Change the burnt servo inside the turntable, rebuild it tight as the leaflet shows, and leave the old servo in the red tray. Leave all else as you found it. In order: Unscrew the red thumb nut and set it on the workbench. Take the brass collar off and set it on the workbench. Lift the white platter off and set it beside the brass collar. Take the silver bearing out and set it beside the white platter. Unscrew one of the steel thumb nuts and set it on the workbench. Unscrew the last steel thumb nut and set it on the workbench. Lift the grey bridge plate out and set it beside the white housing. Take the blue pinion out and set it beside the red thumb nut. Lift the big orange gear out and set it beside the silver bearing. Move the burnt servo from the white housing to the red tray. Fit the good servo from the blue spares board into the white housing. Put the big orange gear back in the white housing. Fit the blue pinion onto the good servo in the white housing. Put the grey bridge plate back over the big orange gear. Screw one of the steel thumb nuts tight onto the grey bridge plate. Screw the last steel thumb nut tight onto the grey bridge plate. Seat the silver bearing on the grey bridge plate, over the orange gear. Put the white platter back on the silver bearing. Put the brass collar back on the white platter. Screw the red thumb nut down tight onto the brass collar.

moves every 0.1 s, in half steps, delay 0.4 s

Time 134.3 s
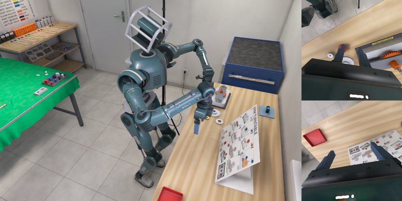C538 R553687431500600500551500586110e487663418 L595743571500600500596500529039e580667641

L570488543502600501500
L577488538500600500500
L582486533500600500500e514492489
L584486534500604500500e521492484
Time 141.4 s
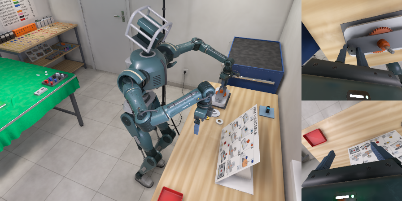C538 R553687431500600500551500586110e487663418 L641742598500600500419500441033e582666639

L500498500499616502500
L499500502499618502500
L500500500499616502500
L500500500499618502500e500498500
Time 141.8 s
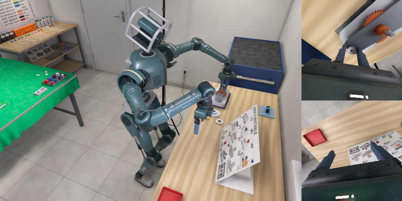C538 R553686431500600500551500586110e487663418 L641742598500600500400500501033e582665639

L500500500500618500500
L501500498500618500500
L500502500499618502500
L500500500499616502500e503494499
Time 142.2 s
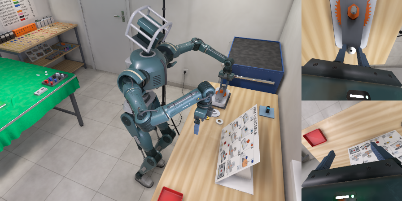C538 R553687431500600500551500586110e487663418 L641742598500600500429500570033e581666640

L500500500500616500500
L501498498500618500500
L499500502501618503500
L500500500499618502500
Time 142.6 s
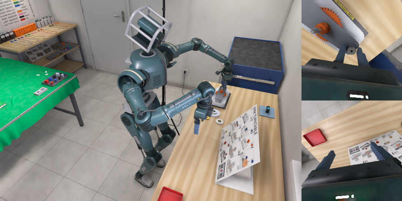C538 R553687431500600500551500586110e487663418 L641743598500600500520500598033e581666639

L500500500499618502500
L500500500500618500500e499496502
L500500500500616500500
L500500500499614502500
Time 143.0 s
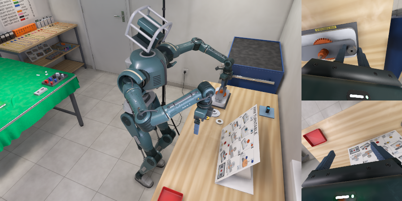C538 R553687431500600500551500586110e487663418 L641742598500600500588500547033e581666639

L500500500499616502500
L500500500499618502500
L500500500500618500500e503496499
L500500500500616500500
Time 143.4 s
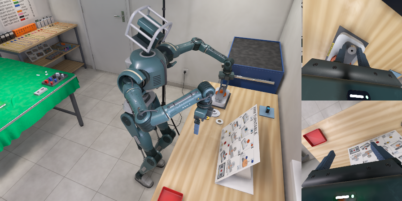C538 R553687431500600500551500586110e487663418 L641742598500600500593500462033e581666639

L501500498499618502500
L499500502499616502500
L500500500499610502500
L500500500500568500500
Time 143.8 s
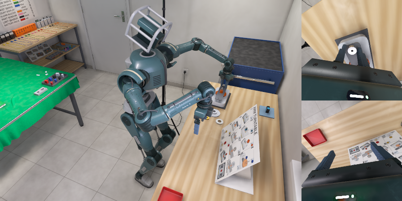C538 R553687431500600500551500586110e487663418 L641742598500600500529500404033e582666639

hold
hold
hold
L500500500500488500481
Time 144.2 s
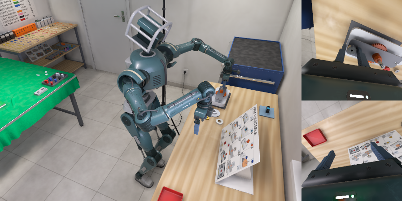C538 R553687431500600500551500586110e487663418 L641742598500600501458500409033e581667639

L500500500500472500500e503490499
L500500500500436500500
L502498501501402498500
L502498501501386498500
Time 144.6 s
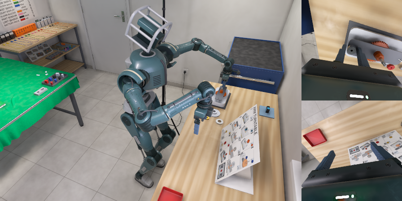C538 R553687431500600500551500586110e487663418 L641742598500600500460500408032e581667640

L502498501501382498500
L502498501501382498500
L501498503501384498500
L501498503504382497500e499494502
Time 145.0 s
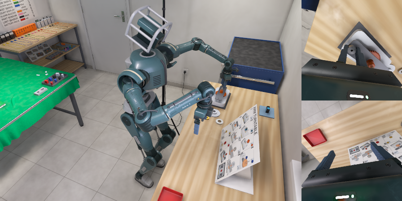C538 R553687431500600500551500586110e487663418 L641743598499600500523500403024e582666639

L501498503504382497500
L501498503503384499500
L498498504501384498500
L498498504501384498500e502496501
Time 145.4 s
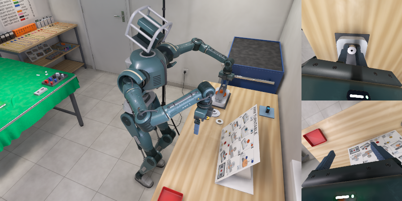C538 R553687431500600500551500586110e487663418 L641742598500600500590500456024e582666639

L498498504502382501500
L498498504502382501500
L496498503503384499500
L496498503503384499500
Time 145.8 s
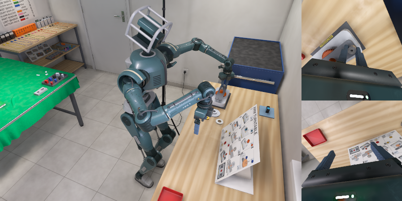C538 R553687431500600500551500586110e487663418 L641742598500600500591500541024e582666639

L496498503503382499500e499494502
L496498503503384499500
L496498500502382501500
L496498500502382501500
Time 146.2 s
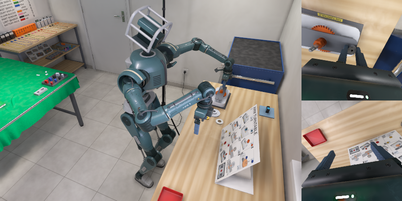C538 R553687431500600500551500586110e487663418 L641742598500600500537500593024e582666639

L496498500502384501500
L496498500503382499500e503496499
L496498498503384499500
L496498498502382501500
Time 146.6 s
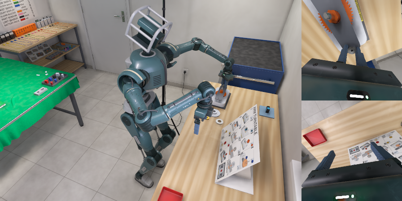C538 R553687431500600500551500586110e487663418 L641742598500600500442500581024e581666639

L498498499500382500500
L498498499501384498500e503498499
L499498497501392498500
L499498497501432498500
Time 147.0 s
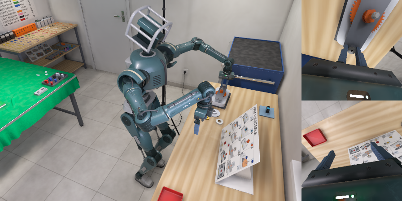C538 R553687431500600500551500586110e487663418 L641742598500600500400500507024e581666639

hold
L501500498500496500500
hold
hold
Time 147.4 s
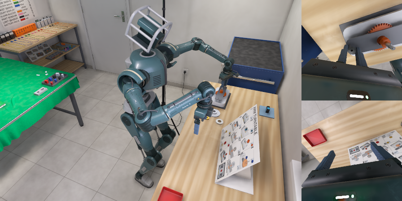C538 R553687431500600500551500586110e487663418 L641742598500600500421500438024e581666639

L501500498500512500515
L501500498500530500509
L500500500500566500500
L499500502500598500500e502494501
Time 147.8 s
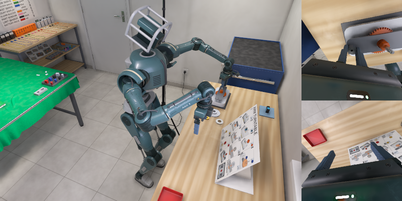C538 R553686431500600500551500586110e487663418 L641742598500600500423500437024e582666639

L499500502499614502500
L500498500499616502500
L500500500499618502500
L500500500500618500500
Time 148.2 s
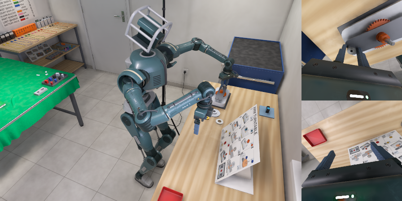C538 R553687431500600500551500586110e487663418 L641742598500600500402500479033e582665639

L500500500500618500500
L500500500499616502500e500498500
L500502500499616502500
L500500500499616502500
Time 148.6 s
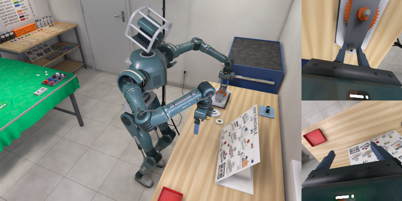C538 R553687431500600500551500586110e487663418 L641742598500600500422500562033e581666639

L499500502500616500500
L502500501500616500500e503494499
L500500500499618502500
L501498498499618502500
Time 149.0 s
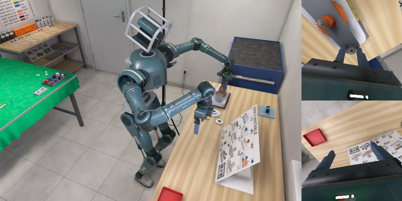C538 R553687431500600500551500586110e487663418 L641742598500600500498500600033e581666639

L500500500499616502500
L500500500500616500500
L500502500500618500500
L500500500500618500500e503498499
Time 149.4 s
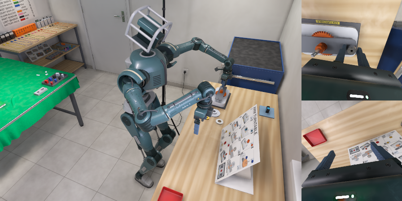C538 R553687431500600500551500586110e487663418 L641742598500600500576500565033e582666639

L500500500499616502500
L500498500499616502500
L499500502500618500500
L500500500500618500500e499496502
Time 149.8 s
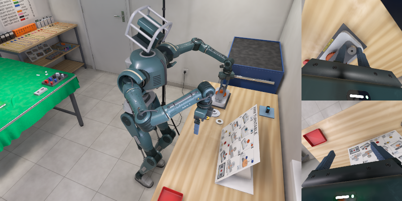C538 R553687431500600500551500586110e487663418 L641742598500600500598500482033e581666640

L500500500499616502500
L501500498499618502500
L500502500499616502500
L500500500500610500500
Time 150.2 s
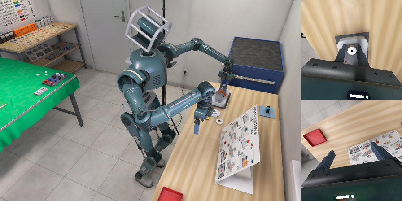C538 R553687431500600500551500586110e487663418 L641742598500600500549500413033e581666640

L500500500500568500500e499494502
L500500500500524500500
hold
L500500500500500500500
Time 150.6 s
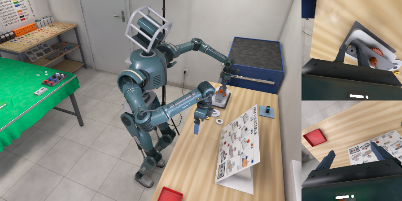C538 R553687431500600500551500586110e487663418 L641742598500600500466500406033e581667640

L500500500500498500481
L500500500500488500500
L500500500500472500500
L500500500500436500500
L500500500500402500500
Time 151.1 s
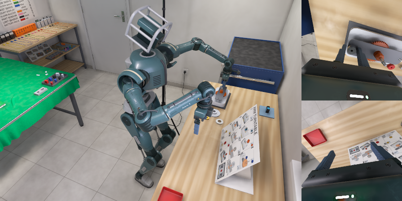C538 R553687431500600500551500586110e487663418 L641742598500600500456500410033e582666639

L500500500501388498500
L500500500501382498500e499496502
L500500500501382498500
L499500502501382498500
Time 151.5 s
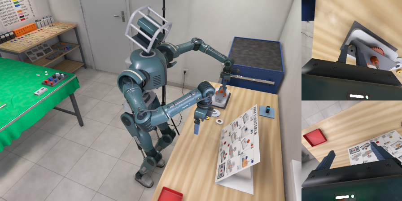C538 R553687431500600500551500586110e487663418 L641742598500600500500500400024e582666639

L499500502503384499500
L499500502503384499500e500498500
L499500502501382498500
L499500502500382500500
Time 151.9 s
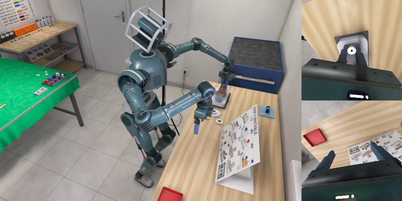C538 R553687431500600500551500586110e487663418 L641742598500600500577500437024e581666640

L499500502500382500500e503496499
L499500502503384499500
L499500502503382499500
L497500501501382498500
